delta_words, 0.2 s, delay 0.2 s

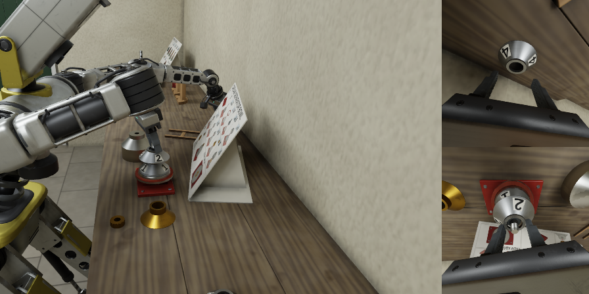R -175 432 949, 24 96 13, -48 0 88, 43. L 49 496 1424, 35 90 27, -61 0 80, 71. Base. Camera 561, 3 41 91, 100 -6 0

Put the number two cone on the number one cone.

R down 31 tipaway 0 close 10 L right 0 tipaway 0 B500500500
